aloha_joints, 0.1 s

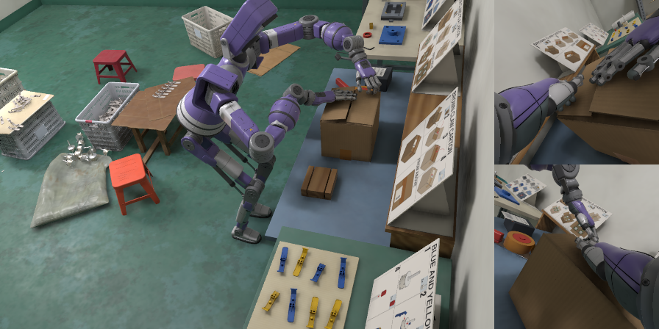R joints 98 40 -73 130 24 -68 61, 512 6 162, 35 20 -91, 80 44 41, 31, tips 55 104 74, 28 145 95, 4 155 100, -20 146 96. L joints 122 47 -87 88 104 -41 -18, 632 107 192, 16 -21 -96, -59 77 -27, 0, tips 64 -95 80, 23 -80 105, 5 -84 111, -13 -78 105. Torso joints 338. Base. Camera 844 -1533 1326, -34 66 -67, 93 34 -14
[2.124, 0.826, -1.518, 1.534, 1.813, -0.724, -0.322, 0.00, 0.064, -0.095, 0.080, 0.023, -0.080, 0.105, 0.005, -0.084, 0.111, -0.013, -0.078, 0.105, 1.703, 0.702, -1.266, 2.271, 0.427, -1.191, 1.066, 0.32, 0.055, 0.104, 0.074, 0.028, 0.145, 0.095, 0.004, 0.155, 0.100, -0.020, 0.146, 0.096, 0.338, 0.000, 0.000, 0.000]

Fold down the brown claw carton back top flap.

[2.123, 0.818, -1.522, 1.522, 1.811, -0.728, -0.319, 0.00, 0.064, -0.095, 0.080, 0.023, -0.080, 0.105, 0.005, -0.085, 0.113, -0.013, -0.078, 0.105, 1.674, 0.686, -1.282, 2.236, 0.380, -1.177, 1.070, 0.30, 0.055, 0.104, 0.074, 0.027, 0.143, 0.097, 0.003, 0.153, 0.102, -0.018, 0.145, 0.097, 0.338, 0.000, 0.000, 0.000]
